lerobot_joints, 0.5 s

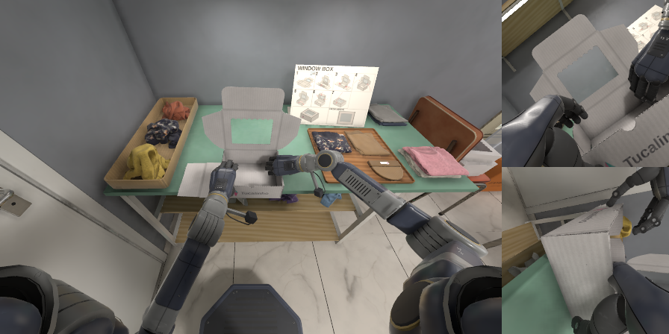R joints 50 59 -86 83 89 -44 -93, 578 -112 32, 64 10 -76, -15 99 1, 34, tips 15 23 124, 21 75 125, 4 71 125, -13 70 121, -27 72 110. L joints -20 -7 -9 120 -31 -44 29, 480 63 94, 61 -8 -79, -78 10 -61, 72, tips 15 -3 124, 21 -90 125, 4 -91 125, -13 -91 122, -28 -92 108. Torso joints 506. Base. Head 0 49. Camera 110 0 585, 66 0 -75, 0 -100 0
{"right_j1.pos": 49.9, "right_j2.pos": 59.2, "right_j3.pos": -86.4, "right_j4.pos": 83.2, "right_j5.pos": 89.0, "right_j6.pos": -43.9, "right_j7.pos": -93.2, "right_grip.pos": 36, "right_thumb_x.pos": 14.8, "right_thumb_y.pos": 23.5, "right_thumb_z.pos": 123.7, "right_index_x.pos": 20.9, "right_index_y.pos": 74.6, "right_index_z.pos": 125.2, "right_middle_x.pos": 3.6, "right_middle_y.pos": 71.1, "right_middle_z.pos": 125.4, "right_ring_x.pos": -12.6, "right_ring_y.pos": 70.2, "right_ring_z.pos": 121.1, "right_little_x.pos": -27.5, "right_little_y.pos": 72.5, "right_little_z.pos": 109.5, "left_j1.pos": -19.7, "left_j2.pos": -6.6, "left_j3.pos": -9.1, "left_j4.pos": 119.8, "left_j5.pos": -31.4, "left_j6.pos": -43.5, "left_j7.pos": 28.7, "left_grip.pos": 75, "left_thumb_x.pos": 15.0, "left_thumb_y.pos": -3.4, "left_thumb_z.pos": 124.3, "left_index_x.pos": 21.3, "left_index_y.pos": -90.4, "left_index_z.pos": 125.3, "left_middle_x.pos": 4.0, "left_middle_y.pos": -90.9, "left_middle_z.pos": 125.2, "left_ring_x.pos": -12.5, "left_ring_y.pos": -90.8, "left_ring_z.pos": 121.7, "left_little_x.pos": -27.6, "left_little_y.pos": -92.1, "left_little_z.pos": 108.2, "t1.pos": 506.5, "forward.pos": 0.0, "left.pos": 0.0, "turn_left.pos": 0.0, "pan.pos": 0.0, "tilt.pos": 48.6}

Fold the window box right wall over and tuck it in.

{"right_j1.pos": 50.1, "right_j2.pos": 59.5, "right_j3.pos": -86.1, "right_j4.pos": 84.0, "right_j5.pos": 88.5, "right_j6.pos": -43.9, "right_j7.pos": -92.8, "right_grip.pos": 34, "right_thumb_x.pos": 14.9, "right_thumb_y.pos": 23.2, "right_thumb_z.pos": 124.7, "right_index_x.pos": 20.9, "right_index_y.pos": 71.6, "right_index_z.pos": 124.9, "right_middle_x.pos": 3.6, "right_middle_y.pos": 71.7, "right_middle_z.pos": 124.9, "right_ring_x.pos": -12.6, "right_ring_y.pos": 71.6, "right_ring_z.pos": 122.1, "right_little_x.pos": -27.4, "right_little_y.pos": 72.9, "right_little_z.pos": 109.5, "left_j1.pos": -19.7, "left_j2.pos": -6.6, "left_j3.pos": -9.1, "left_j4.pos": 119.8, "left_j5.pos": -31.4, "left_j6.pos": -43.5, "left_j7.pos": 28.7, "left_grip.pos": 74, "left_thumb_x.pos": 14.9, "left_thumb_y.pos": -4.8, "left_thumb_z.pos": 124.6, "left_index_x.pos": 21.2, "left_index_y.pos": -90.0, "left_index_z.pos": 125.2, "left_middle_x.pos": 4.0, "left_middle_y.pos": -90.7, "left_middle_z.pos": 125.1, "left_ring_x.pos": -12.5, "left_ring_y.pos": -90.6, "left_ring_z.pos": 121.7, "left_little_x.pos": -27.6, "left_little_y.pos": -92.2, "left_little_z.pos": 108.3, "t1.pos": 506.3, "forward.pos": 0.0, "left.pos": 0.0, "turn_left.pos": 0.0, "pan.pos": 0.0, "tilt.pos": 48.7}
